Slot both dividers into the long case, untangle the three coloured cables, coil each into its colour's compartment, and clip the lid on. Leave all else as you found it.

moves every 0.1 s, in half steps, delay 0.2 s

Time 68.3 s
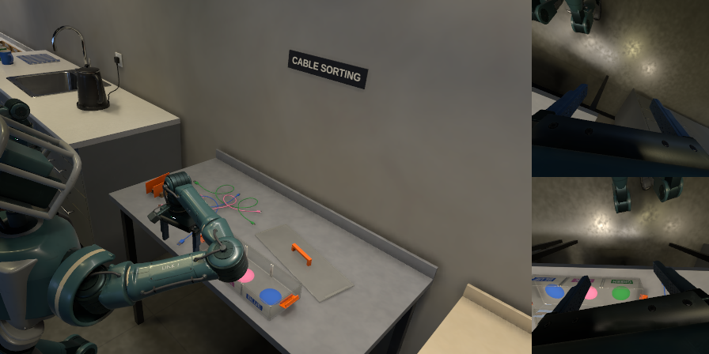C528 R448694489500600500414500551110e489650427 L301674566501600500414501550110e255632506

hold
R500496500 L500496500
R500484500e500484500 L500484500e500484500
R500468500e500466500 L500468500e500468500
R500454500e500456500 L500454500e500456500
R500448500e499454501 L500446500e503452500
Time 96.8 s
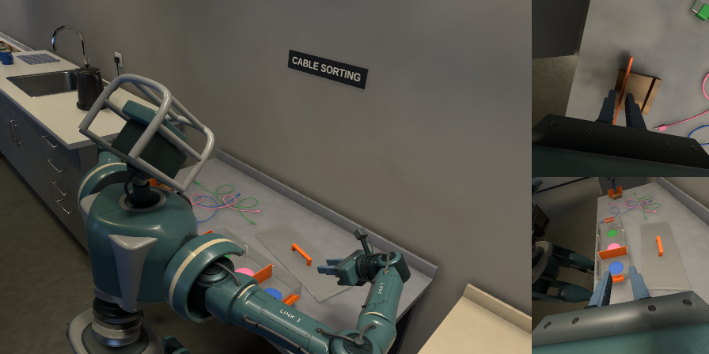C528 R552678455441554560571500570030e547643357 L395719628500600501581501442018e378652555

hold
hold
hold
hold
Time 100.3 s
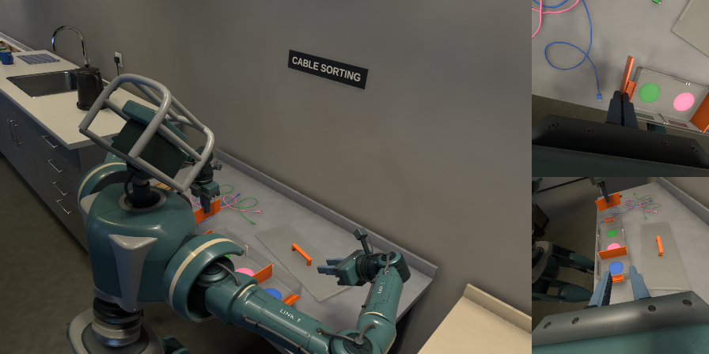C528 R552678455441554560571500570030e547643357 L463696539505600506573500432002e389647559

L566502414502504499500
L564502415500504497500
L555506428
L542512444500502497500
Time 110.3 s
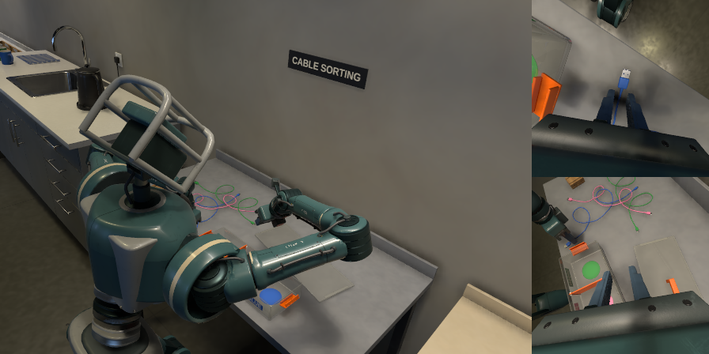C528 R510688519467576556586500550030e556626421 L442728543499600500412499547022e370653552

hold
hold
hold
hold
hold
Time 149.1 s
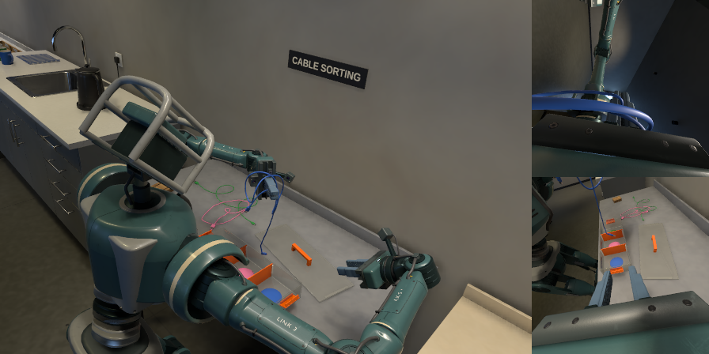C528 R562669444441553560571500570030e546647355 L515627460520493402498400506003e438636551

L501502494
hold
hold
hold
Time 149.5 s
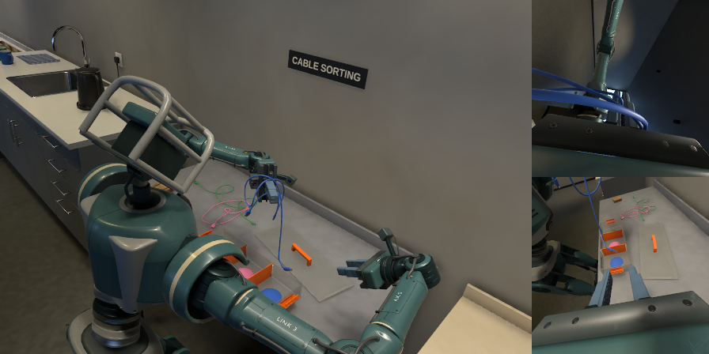C528 R562669444441553560571500570030e546647355 L515627458518495402499400505003e440635550

hold
hold
hold
hold
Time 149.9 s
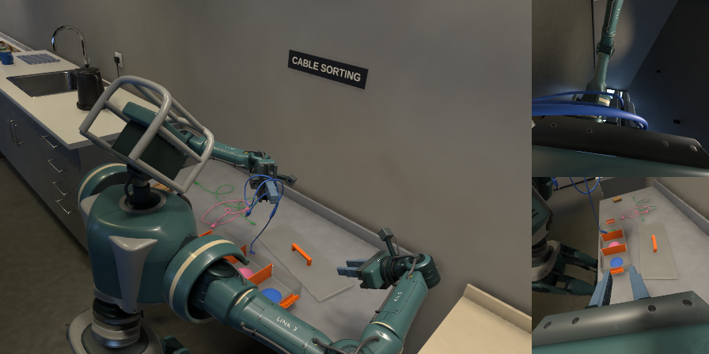C528 R562669444441553560571500570030e546647355 L515627458518495402499400505003e440635550

hold
hold
hold
hold
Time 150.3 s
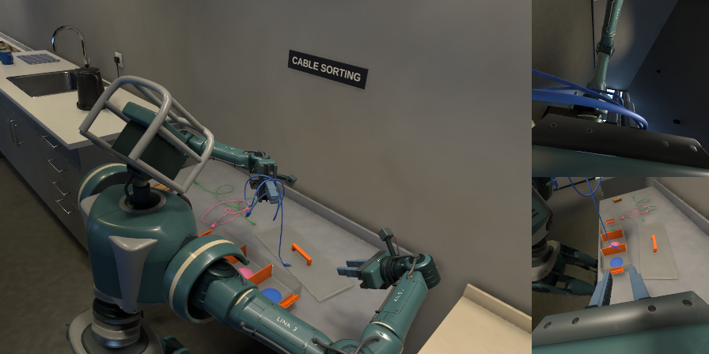C528 R562669444441553560571500570030e546647355 L515627458518495402499400505003e440635550

hold
hold
hold
hold
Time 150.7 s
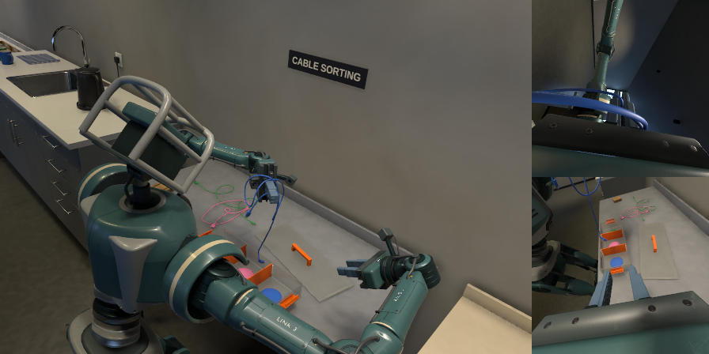C528 R562669444441553560571500570030e546647355 L515627458518495402499400505003e440635550

hold
hold
hold
hold
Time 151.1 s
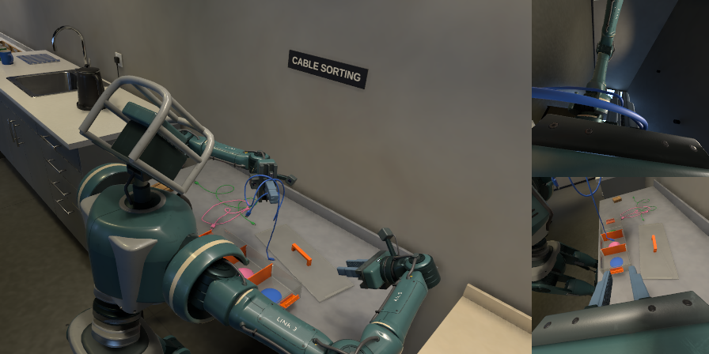C528 R562669444441553560571500570030e546647355 L515627458518495402499400505003e440635550

hold
hold
hold
hold
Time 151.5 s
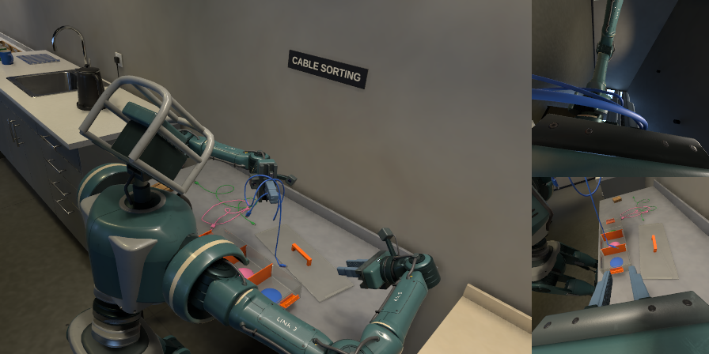C528 R562669444441553560571500570030e546647355 L515627458518495402499400505003e440635550

hold
hold
hold
hold
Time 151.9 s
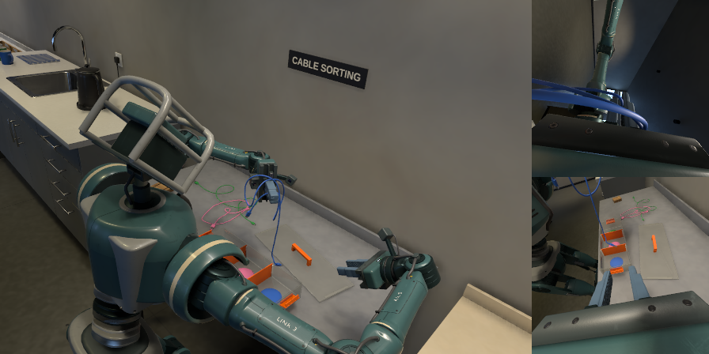C528 R562669444441553560571500570030e546647355 L515627458518495402499400505003e440635550

hold
hold
hold
hold
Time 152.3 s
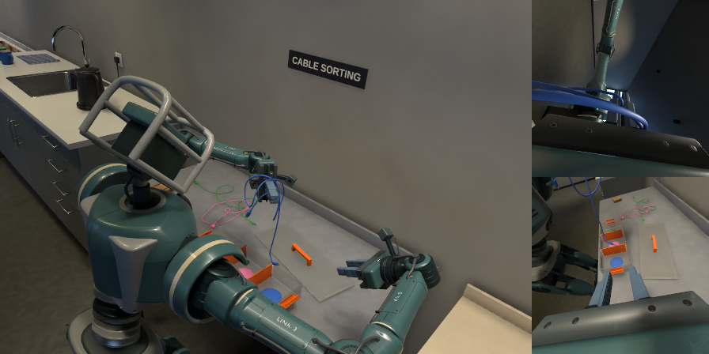C528 R562669444441553560571500570030e546647355 L515627458518495402499400505003e440635550

hold
hold
hold
hold
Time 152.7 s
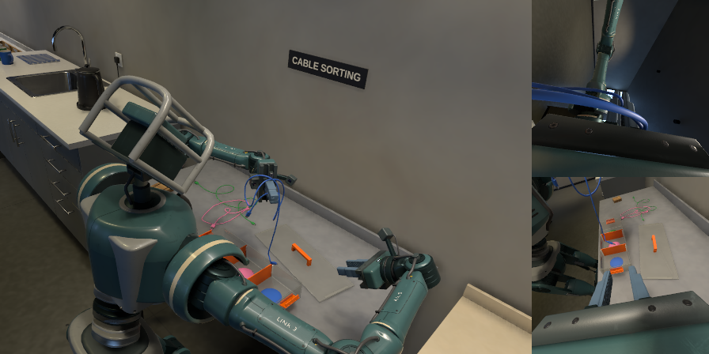C528 R562669444441553560571500570030e546647355 L515627458518495402499400505003e440635550

hold
hold
hold
hold
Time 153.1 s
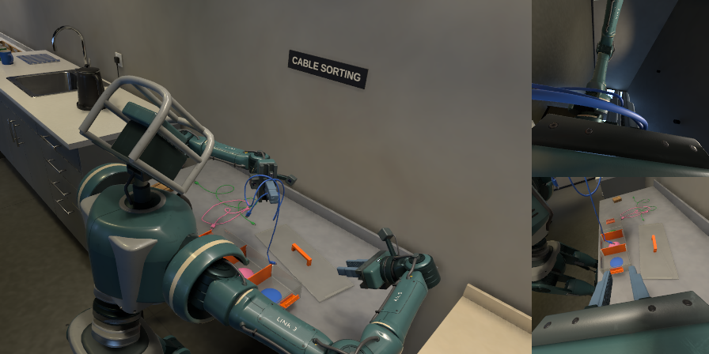C528 R562669444441553560571500570030e546647355 L515627458518495402499400505003e440635550

hold
hold
hold
hold
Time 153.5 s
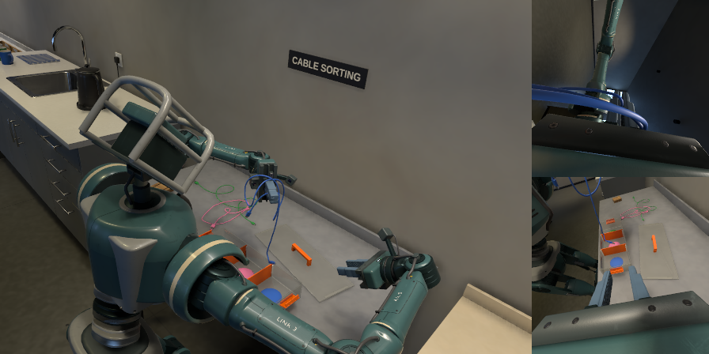C528 R562669444441553560571500570030e546647355 L515627458518495402499400505003e440635550

L500520500
L500542500
L500558500
L500566500
L501572502
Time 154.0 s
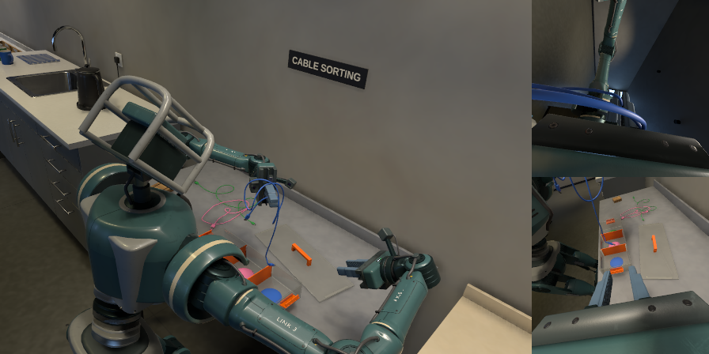C528 R562669444441553560571500570030e546647355 L515632458518494402499400505003e440637550

L503572503503500500500
L509572505506500501500e509522495
Re500496500 L516572510508500501500
L519572513510500502500
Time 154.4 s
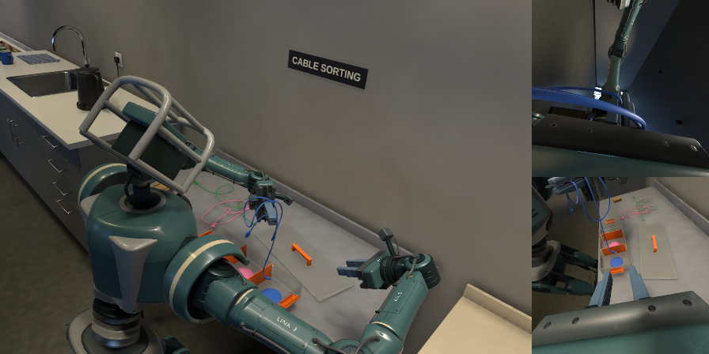C528 R562669444441553560571500570030e546647355 L515646458518495402499400505003e441646550

L519570513510500502500
L519572513510500502500
L519570513510500502500
L520568515510500502500
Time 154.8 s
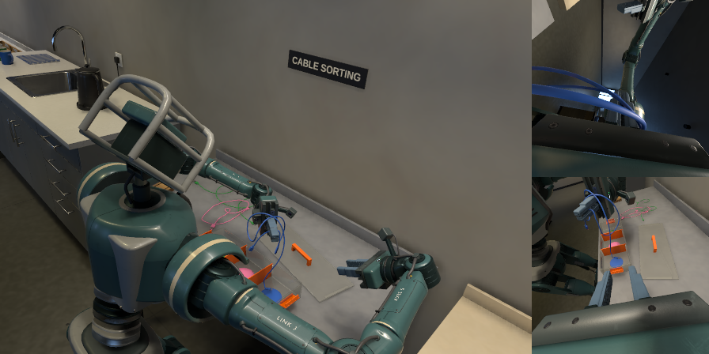C528 R562669444441553560571500570030e546647355 L519661460518501402500400499003e443649549

L519570513510500502500
L520570512508500501500
L519570513510500502500
L513570510515500503500
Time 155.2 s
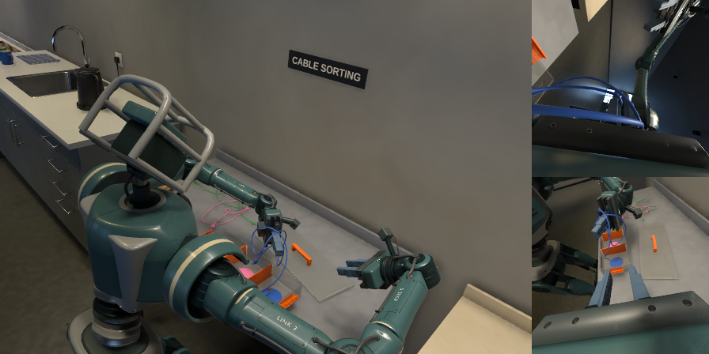C528 R562669444441553560571500570030e546647355 L523676463517508402501400492003e446654546

L506568508521498503500
L497562500529498504500
L489552496536500506500
L485544497539500506500
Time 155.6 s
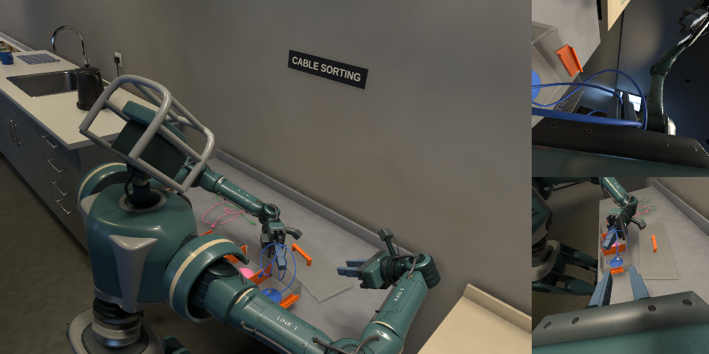C528 R562669444441553560571500570030e546647355 L526691465517519403503402482003e449658543

L486540502539500506500
L488538507538500508500
L492536512538500508500e522430479
Re500500500 L494534518538500508500
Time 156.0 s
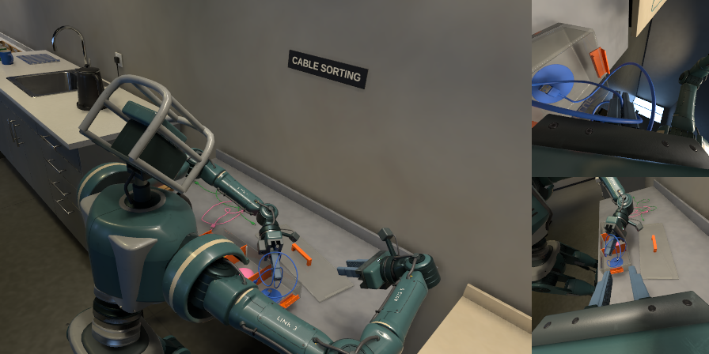C528 R562669444441553560571500570030e546647355 L523701465516545412507410456003e451648543

L495532519538500508500
R500498500499500498500 L495532519536500506500
L497534518536500506500
R500500500 L497530518539500506500
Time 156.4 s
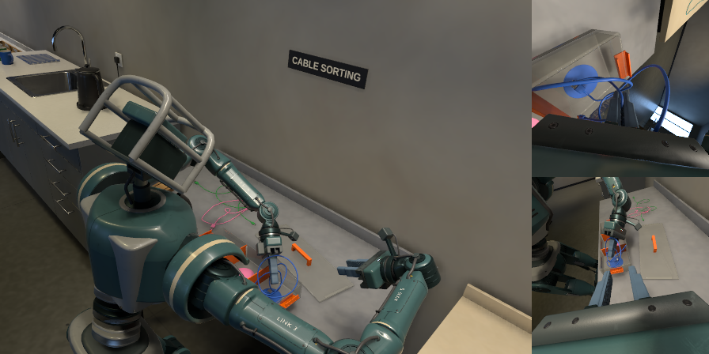C528 R562668444441553560571500570030e546647355 L522709468513568427512426433003e456633538

L497530518539500506500
L497528518538500508500
L496528517538500508500e527470441
L497526515539500506500e523480447
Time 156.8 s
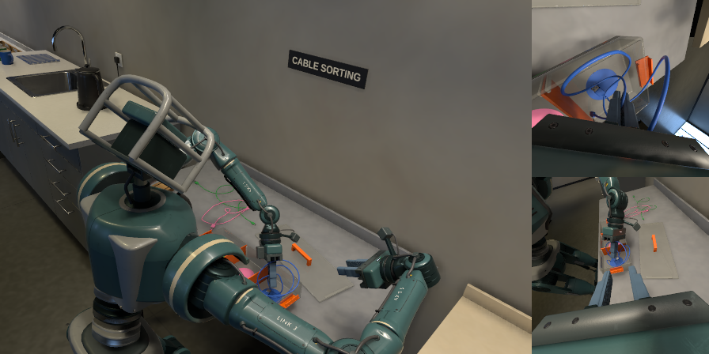C528 R562669444441554560571500570030e546647355 L521715472510585449514448416003e462622527

L496526514536500506500e525488448
L499522514534500506500e523492450
L497520513528500505500e518496456
L498512507521500503500e513500471
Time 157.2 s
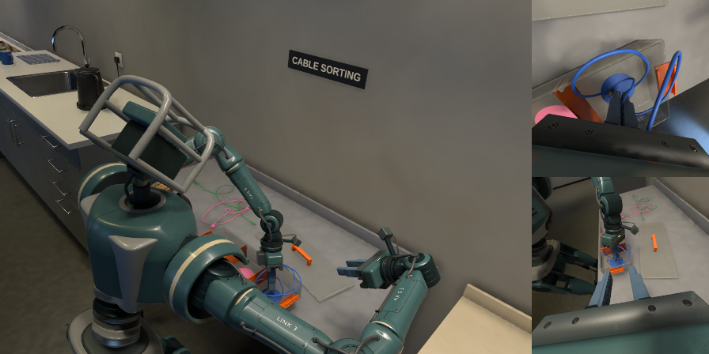C528 R562668444441554560571500570030e546647355 L520721476505596474517473405003e468617515

L498506504513500503500e507502486
hold
L501502502
hold
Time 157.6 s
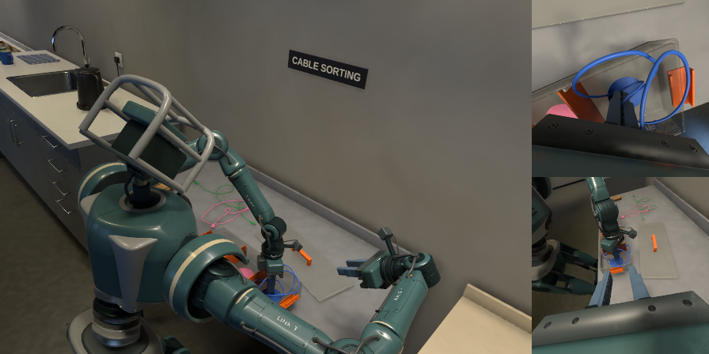C528 R562668444441554560571500570030e546647355 L520724478502599490517489402003e471617509

L500500500
hold
L500500500500500500510
L500500500500500500507
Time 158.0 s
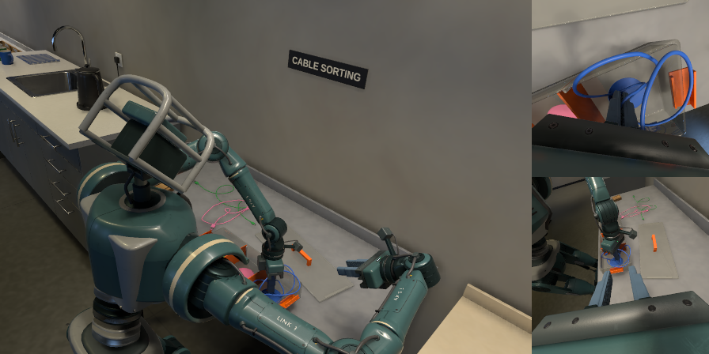C528 R562669444441554560571500570030e546647355 L520724478502599490517490402003e471617509

hold
hold
L500496500
L499480498e492490509
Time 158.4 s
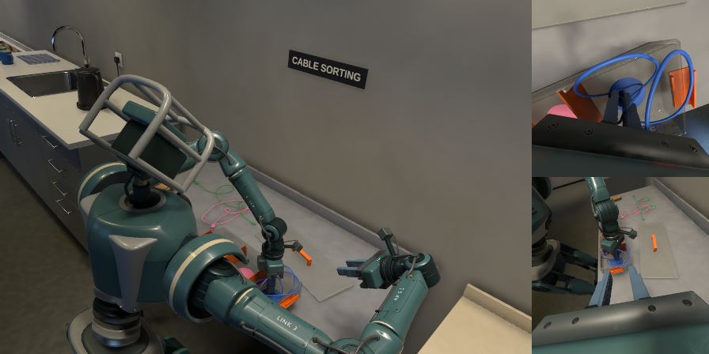C528 R562669444441554560571500570030e546647355 L520724478502599490517490402009e471617509

L499458498e484484521
L500440500e479482531
L501430502e474484537
L507420505e473482533
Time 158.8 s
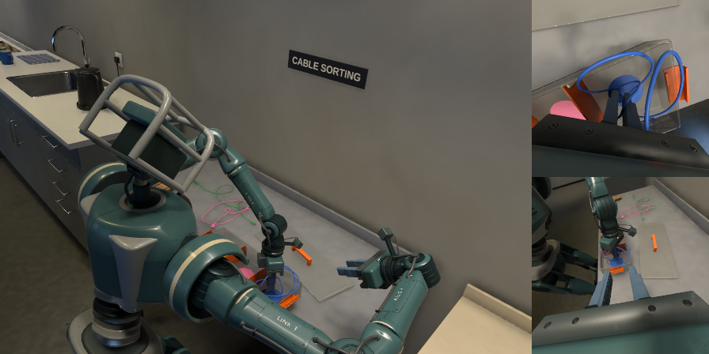C528 R562669444441554560571500570030e546647355 L520720478502599490517490402009e469615511

L511412509e472472523
L513406513e473464512
L514408514500500500500e477466506
L509428511
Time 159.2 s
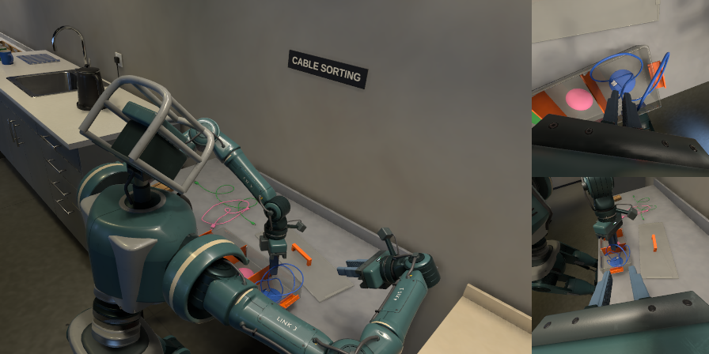C528 R562669444441554560571500570030e546647355 L521703479502599490517490402009e463611517

L506452508
L503478503
L503494500
hold
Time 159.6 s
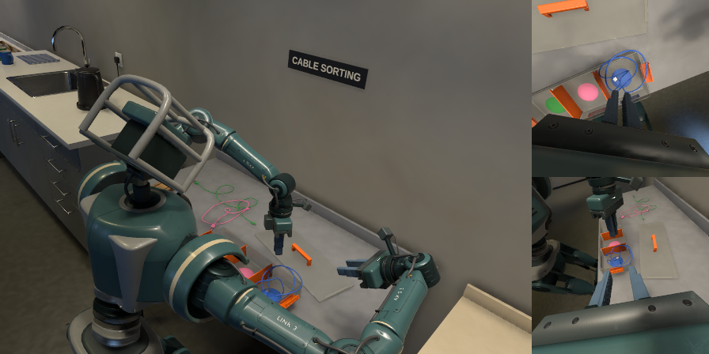C528 R562669444441554560571500570030e546647355 L523687481502599490517490402009e459605518

hold
hold
hold
L504506502502512499517
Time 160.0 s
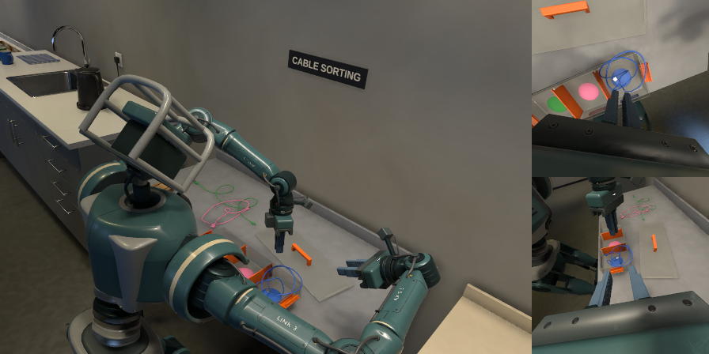C528 R562669444441554560571500570030e546647355 L524686481502599490517490402009e459605518

L511512507504526499500
L516520510504542499500
L520526515506554498500
L521530516507560496500
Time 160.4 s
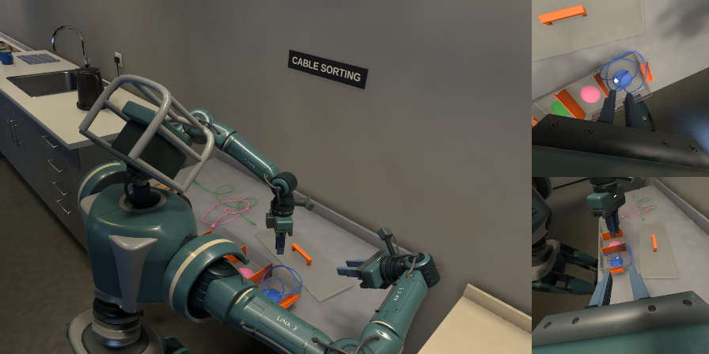C528 R562669444441554560571500570030e546647355 L524688482502600491508491401021e460607518

L524532516507562496500
L526532515507562499500
L523534515507558499500
L517540511506548498500
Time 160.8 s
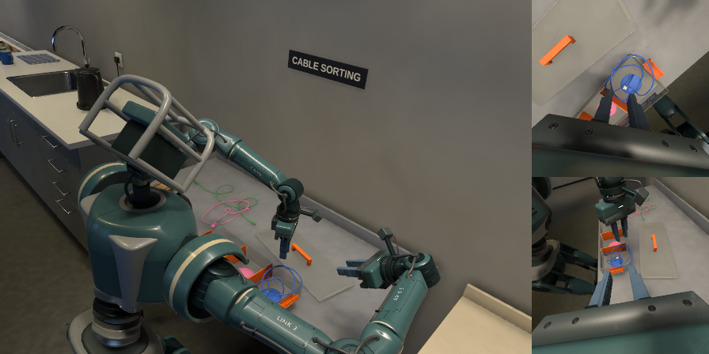C528 R562669444441554560571500570030e546647355 L529694485500600495467496406026e465614519

L513546510505534496500
L509546505503518497500
L504546502
L500542500500502500500
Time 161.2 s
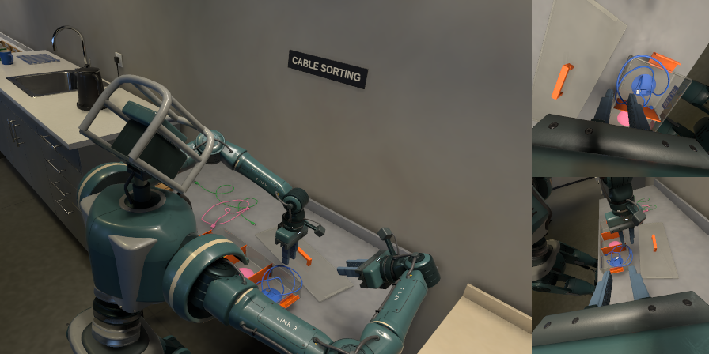C528 R562669444441554560571500570030e546647355 L533702487500600499436500423026e468622518

L500536500500500500474
L500520500
hold
L500500500
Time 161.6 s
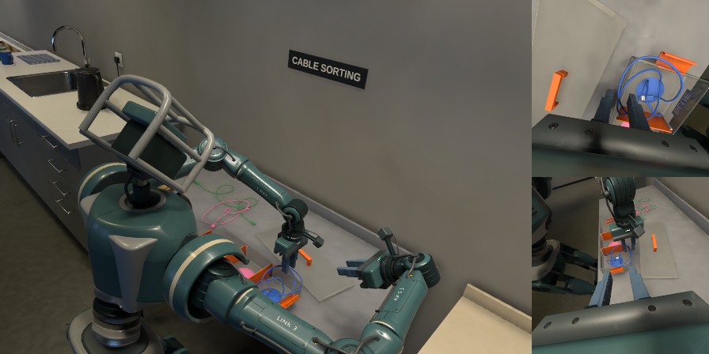C528 R562669444441554560571500570030e546647355 L533711488500600500434500425023e470627517

hold
hold
hold
hold
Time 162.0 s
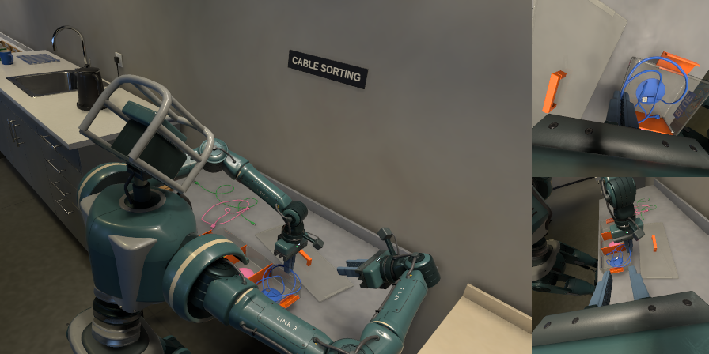C528 R562669444441554560571500570030e546647355 L533712488500600500434500425003e470628517

hold
hold
hold
hold
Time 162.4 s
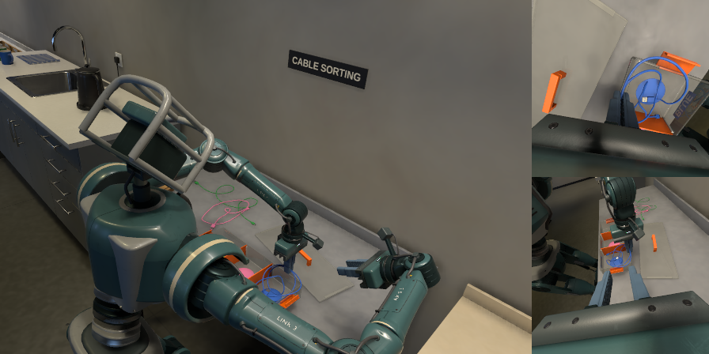C528 R562669444441554560571500570030e546647355 L533712488500600500434500425003e470628517

L495486497500490500500e497482497
L488474492500478500500e492470499
L477478485500458500500
L468492477498440501500e490480506
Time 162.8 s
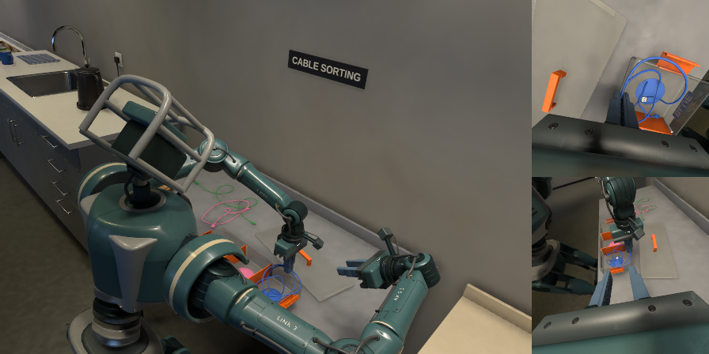C528 R562669444441554560571500570030e546647355 L533711487500600500436500423003e470627517

L465498474498430501500e491482505
L464500473498428501500
L464504475498426501500
L464512475498426501500e496488498
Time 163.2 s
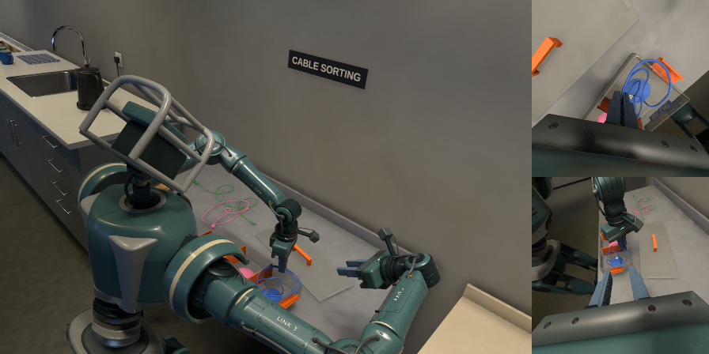C528 R562669444441554560571500570030e546647355 L527708483501600500470500405003e468621518

L468524477500426500500e500500500
L472536479500426500500e505518503
L475546482500428500500e508530506
L479550484498434501500e509544514
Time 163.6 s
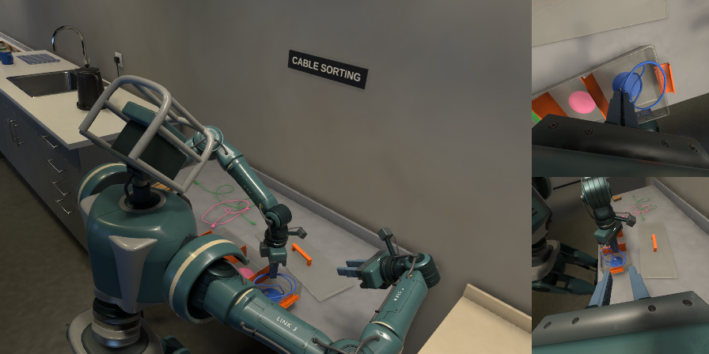C528 R562669444441554560571500570030e546647355 L520711478501600500523499403003e467618517

L484540487498448501500e507542512
L488526492500464500513e504526507
L495512497500482500500
hold
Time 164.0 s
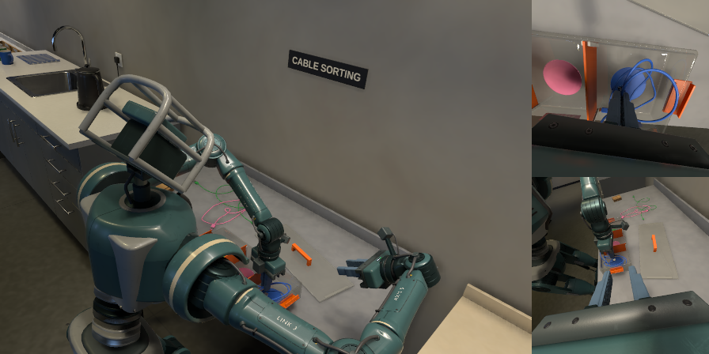C528 R562668444441554560571500570030e546647355 L516720475500600499564499423003e469626519

hold
hold
hold
hold
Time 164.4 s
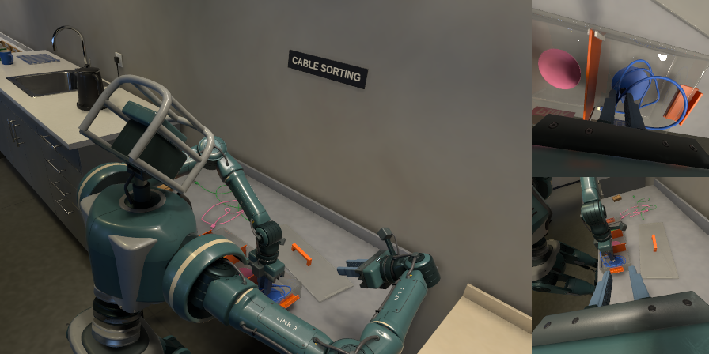C528 R562669444441554560571500570030e546647355 L515722474500600500570499429016e469627520

hold
hold
L500476500
L500448500
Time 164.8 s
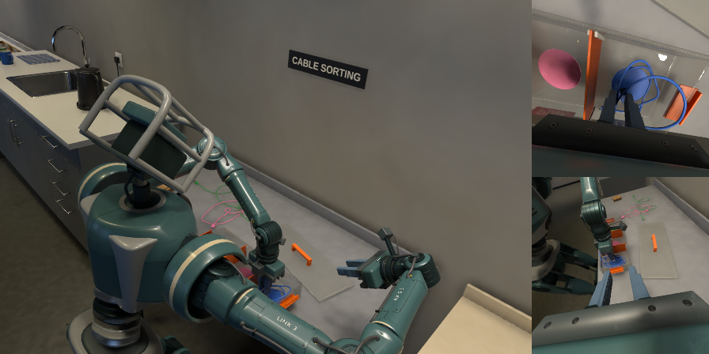C528 R562669444441554560571500570030e546647355 L515722474500600500570499429016e469627520

L498414501
L495396507500506500500
L485408528500524500500
L473438549501542502503
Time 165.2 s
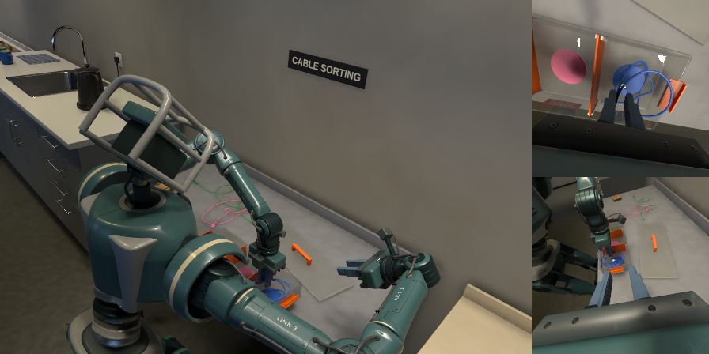C528 R562669444441554560571500570030e546647355 L515711474501600500570499429016e466621521

L463468568500558500500
L457490580500568500500
L456502584500572500500
R497500503 L456504584502572499500
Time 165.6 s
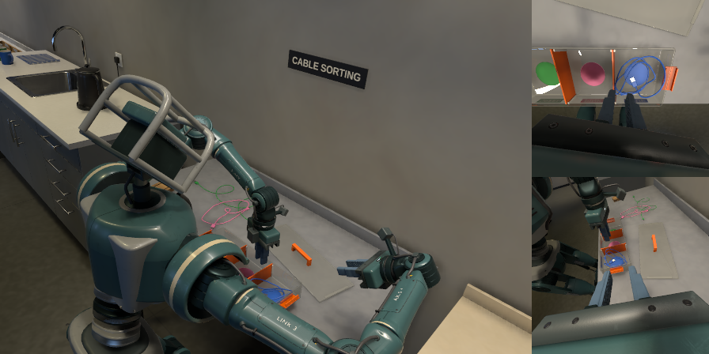C528 R562669444441554560571500570030e546647355 L510697484501600500548499412019e456615530

R484504518499502498500 L454504585503572500500
R467510538496504498500 L452504587501574502503e427512550
R443518563493506495500 L454506585500574500500
R426524583492508494500 L456506584502574499500
